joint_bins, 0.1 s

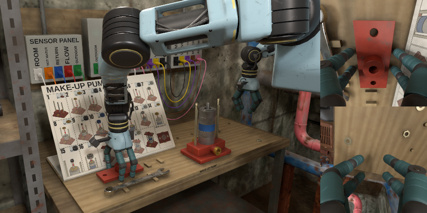R joints 80 82 -107 123 -107 69 -137, 358 -329 126, 1 0 -100, 100 2 1, 33, tips 18 -25 131, 19 25 131, -19 25 132, -19 -24 131. L joints 83 36 -124 77 -87 52 28, 502 240 28, 0 0 -100, 97 -24 0, 67, tips 18 42 131, 19 -41 131, -19 -42 131, -19 42 131. Torso joints 794. Base. Camera -110 757 464, 63 -73 -28, -76 -65 0

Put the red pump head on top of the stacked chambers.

128 128 128 128 128 128 128 74 128 128 128 128 128 128 128 128 128 128 128 128 128 128 128 128 128 128 128 123 128 119 128 128 138 128 128 138 128 128 118 128 128 128 128 128
